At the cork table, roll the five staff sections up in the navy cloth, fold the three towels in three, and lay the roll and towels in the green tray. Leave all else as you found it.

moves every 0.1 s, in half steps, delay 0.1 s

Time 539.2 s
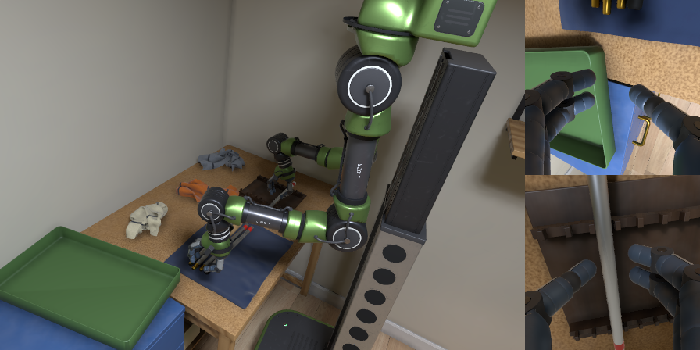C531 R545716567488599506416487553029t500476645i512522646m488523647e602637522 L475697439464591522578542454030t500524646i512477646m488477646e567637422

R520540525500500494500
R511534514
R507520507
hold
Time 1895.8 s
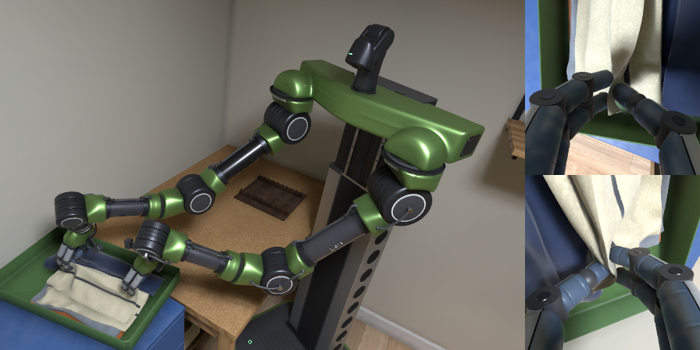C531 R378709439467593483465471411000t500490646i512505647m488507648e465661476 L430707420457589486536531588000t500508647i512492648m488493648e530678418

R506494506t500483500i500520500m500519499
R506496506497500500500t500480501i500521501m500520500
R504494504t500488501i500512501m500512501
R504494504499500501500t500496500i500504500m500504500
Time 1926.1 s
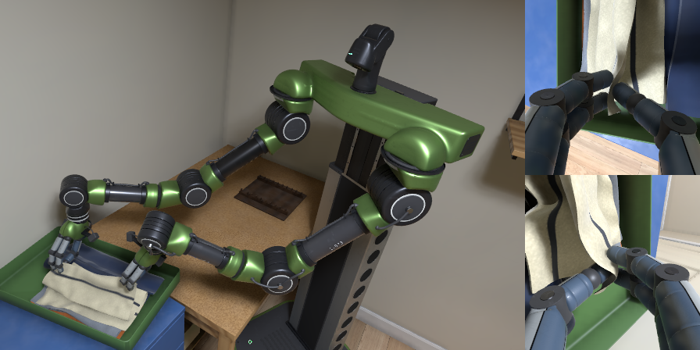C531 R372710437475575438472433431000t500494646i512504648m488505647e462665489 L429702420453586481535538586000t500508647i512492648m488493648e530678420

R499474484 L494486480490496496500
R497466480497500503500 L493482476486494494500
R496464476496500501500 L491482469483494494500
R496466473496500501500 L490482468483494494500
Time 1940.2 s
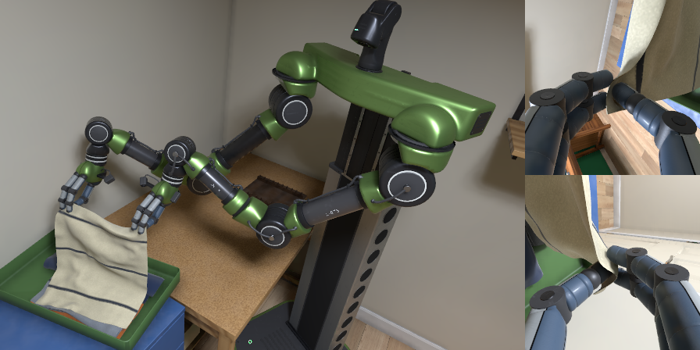C531 R378667454469555423479417449000t500494646i512504648m488505647e467661503 L434664435458553427515584552000t500508647i512492648m488492649e528659444

hold
R503498500
hold
R501500499
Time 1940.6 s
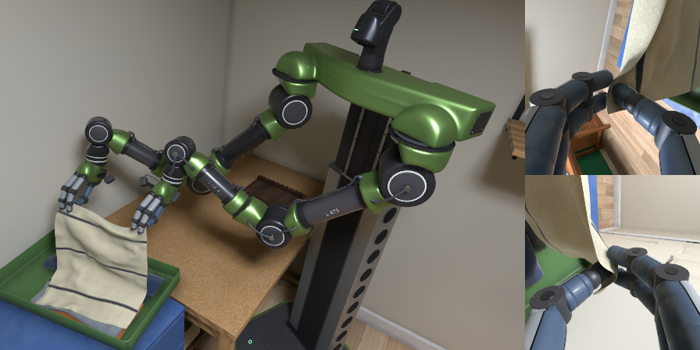C531 R378667454469555423479417449000t500494646i512504648m488505647e467661503 L434664435458554427515584552000t500508647i512492648m488492649e528659444

hold
hold
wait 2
R504500504 L503500500499500499500
R506504508 L503500500499498496500
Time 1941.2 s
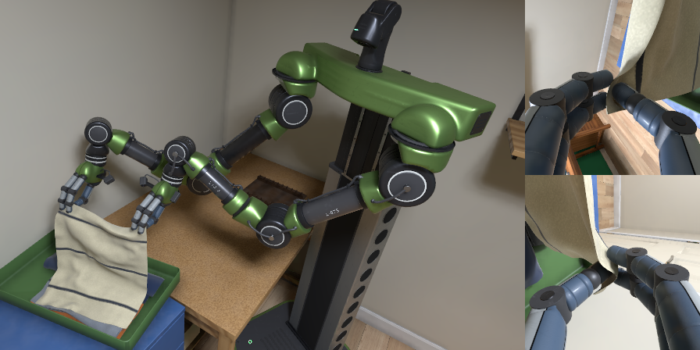C531 R377667454469555423479417449000t500494646i512504648m488505647e467661503 L434664435458554427515584552000t500508647i512492648m488492649e528659444

R509512514 L503502500
R510516518497500500500 L503502500497498497500
R510516518 L504504499
R507510516 L504502499499500499500
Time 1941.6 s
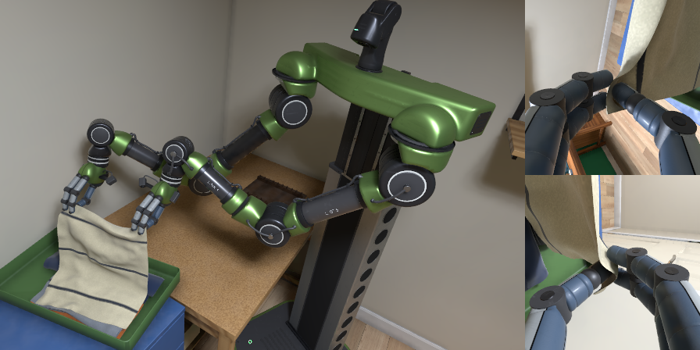C531 R378670457469555423479416449000t500494646i512504648m488505647e468663504 L434664435460554426517584552000t500508647i512492648m488492649e527658444

R506508506 L503502497
R503506497 L501504493500500497500
R499508487 L499508487501500496500
R497512480503500500500 L496512482504498493500
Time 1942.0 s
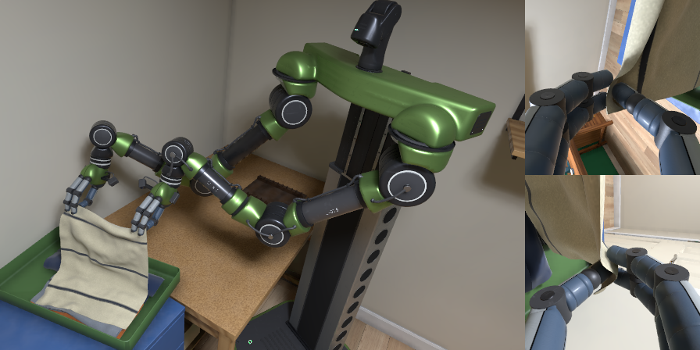C531 R379671458469555422479416450000t500494646i512504648m488505647e469664505 L434665434461554425518584551000t500508647i512492648m488492649e527658444

R494516475 L494516477507498493500
R494518472503500500500 L494520475507498493500
R493520470503500500500 L494522472507500493500
R494520469 L493524470508500494500
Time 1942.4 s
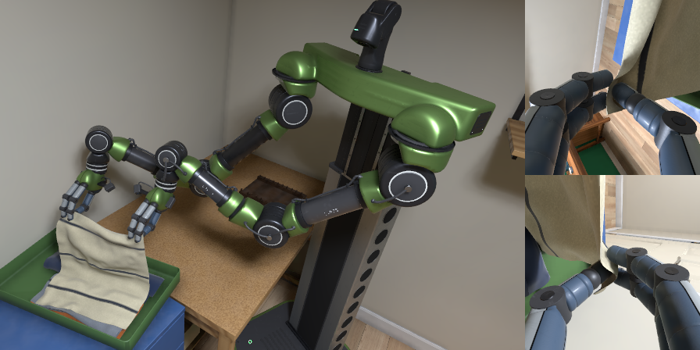C531 R377675453469556423479417448000t500494646i512504648m488505647e469663503 L432669431464558427521581554000t500508647i512492648m488492649e525657442

R493520468503500500500 L493522470508500494500
R493520468 L493522470508500497500
R491520469504500499500 L494522472508500497500
R493520470 L494522472508502497500
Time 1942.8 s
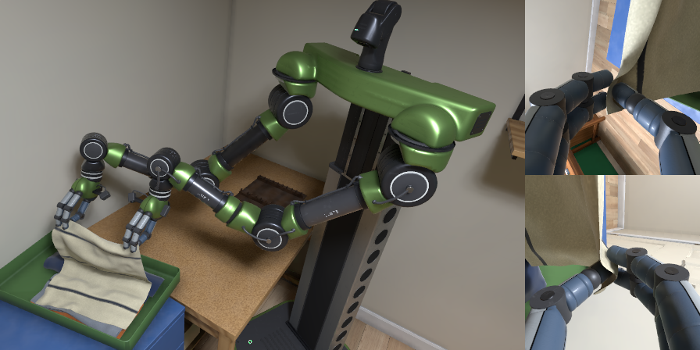C531 R375679448469557424479418447000t500494646i512504648m488505647e468662500 L430673426466562430523578558000t500508647i512492648m488492649e524657439

R494520469 L493522470508502497500
R494520469503500500500 L493524470508502497500
R494520469 L493524470508500497500
R491520469503500500500 L494522472508500497500
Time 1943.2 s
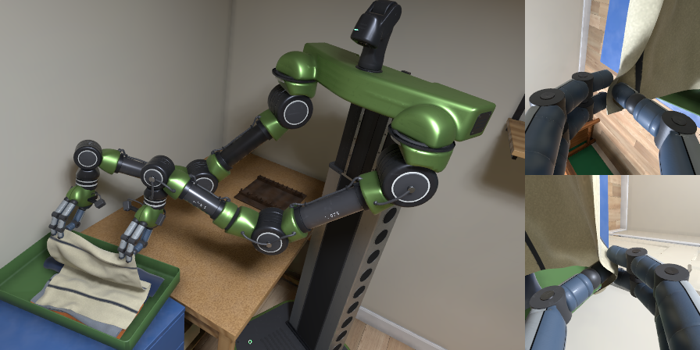C531 R374683443470559425478419446000t500494646i512504648m488505647e467660498 L429677421466567433525575562000t500508647i512492648m488492649e524657435

R493520470 L494522472508500497500
R493520470504502499500 L494522472508500497500
R494520469 L494522472508500497500
R493520468 L494522469508500497500
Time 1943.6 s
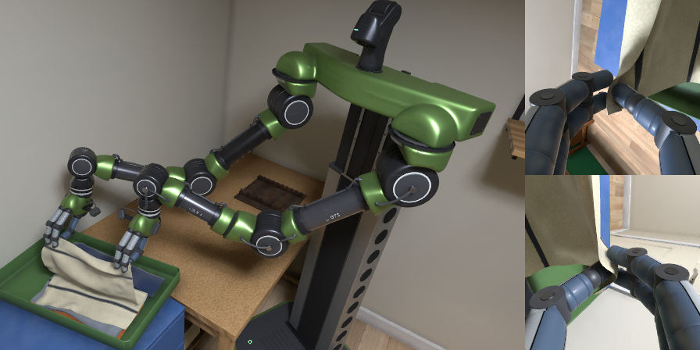C531 R372687438470560426477420444000t500494646i512504648m488505647e466658495 L427682416468570437526571565000t500508647i512492648m488492649e523656432

R494522469503500500500 L494522469508500497500
R493520470503500500500 L493522470510502499500
R493520470 L493522470
R493520468501500499500 L494522472507502499500
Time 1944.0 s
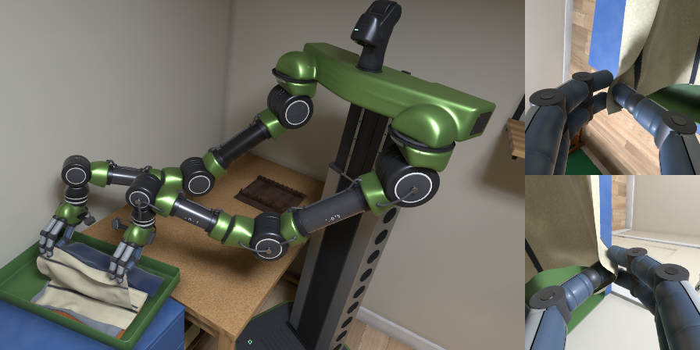C531 R370691432470561427477421443000t500494646i512504648m488505647e464655492 L425686411469574441528567569000t500508647i512492648m488492649e522656428

R493520468504500499500 L494522472508500497500
R494518469 L493522470508500497500
R494520469 L493524470508500497500
R493520470503500500500 L493524470508500497500
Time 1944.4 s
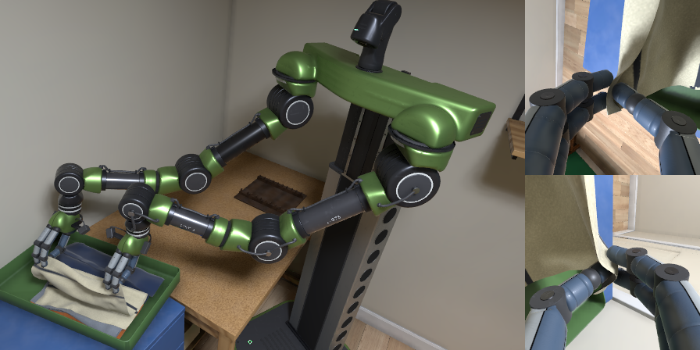C531 R368695427471563428476422442000t500494646i512504648m488505647e462650488 L424690406470577444529563572000t500508647i512492648m488492649e520654425

R493518473 L494520475508500497500
R496514476 L497516477507500499500
R498510482501500499500 L498512482506500500500
R501506487 L500508489
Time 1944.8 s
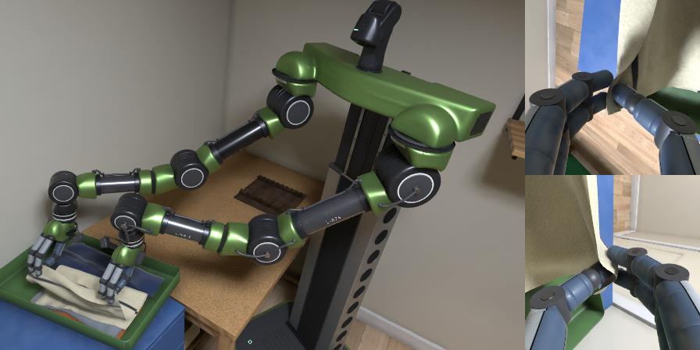C531 R366698422471564428476423441000t500494646i512504648m488505647e459645485 L422694402471580447530560575000t500508647i512492648m488492649e519652421

hold
R504500499 L503500497
hold
hold
hold
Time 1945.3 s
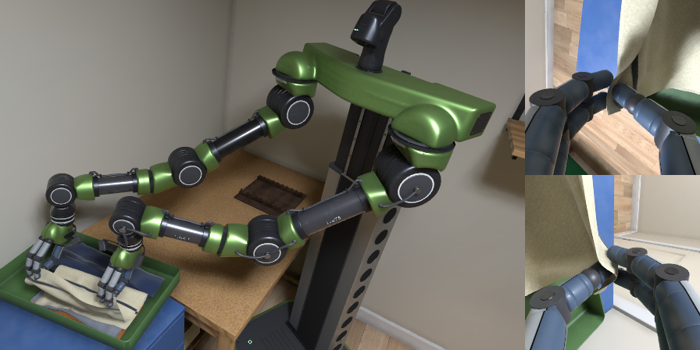C531 R366699421472564429476423441000t500494646i512504648m488505647e458642484 L422695401471581448530559575000t500508647i512492648m488492649e519652420

hold
hold
R506496500
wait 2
R504498499 L503502497501500499500
R504502496 L501506496
R503508494 L501512493
R503514492 L501516490503500500500
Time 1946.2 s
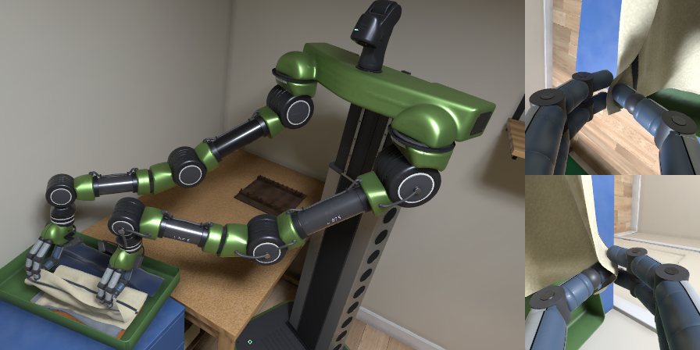C531 R366700420472564429476423441000t500494646i512504648m488505647e457641483 L422696400472581449530558575000t500508647i512492648m488492649e518651420

R501516493501500501500 L501520493
R506516497503500500500 L501520496504500499500
R507512507506500500500 L506518506506500497500
R510508516507500499500 L509514514507500499500
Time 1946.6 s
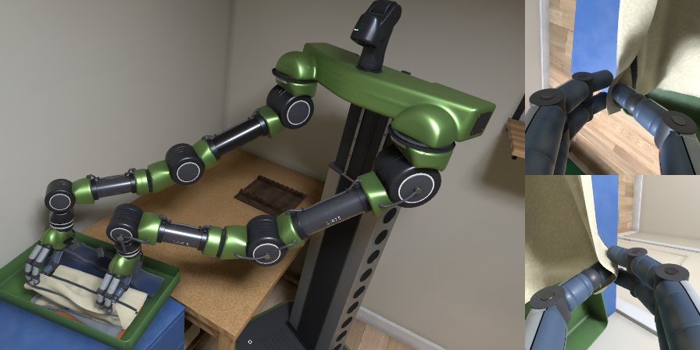C531 R366703419472565429476424440000t500494646i512504648m488505647e456638482 L421700399472582450531557576000t500508647i512492648m488492649e518651419

R511508523508500497500 L513512524507502499500
R514506528508500497500 L514512531507502499500
R517504531508500497500 L514512534506500497500
R517506534508500497500 L514512534507500496500
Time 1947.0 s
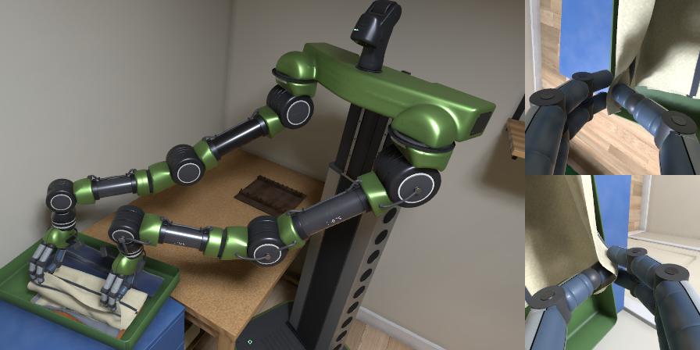C531 R367705423473568432475427436000t500494646i512504648m488505647e456639483 L423702404473584454532553578000t500508647i512492648m488492649e519652420

R516508532508500497500 L514512534507500496500
R514508528508500497500 L514512531507500499500
R514508525507500496500 L513512530507500499500
R514508525508500497500 L514512528
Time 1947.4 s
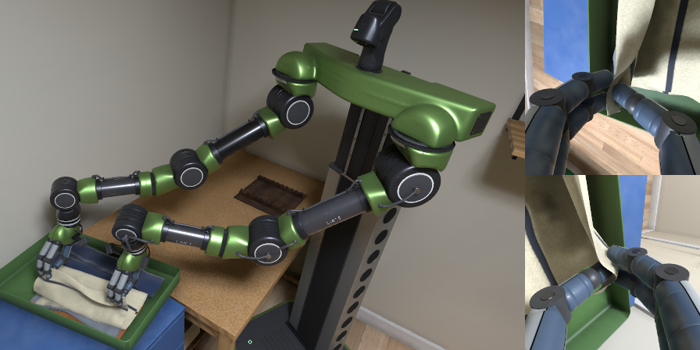C531 R369707429474573436473431433000t500494646i512504648m488505647e459645485 L425705410475587457533549581000t500508647i512492648m488492649e520654422

R514508525508500497500 L513512527506500497500
R513510524508500497500 L513514527506500497500
R511510525508500497500 L513514527506500497500
R510510524508500497500 L513516527507500499500
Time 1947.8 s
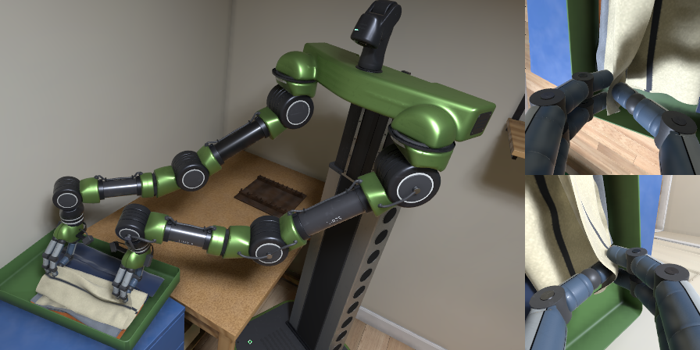C531 R370709433476576440472435429000t500494646i512504648m488505647e460647486 L427708415476589460533546582000t500508647i512492648m488492649e521655423

R513510524508500497500 L513516527
R513512524507500496500 L511516525504500499500
R513512524508500497500 L511516525504500499500
R511512523508500497500 L511516525506500497500
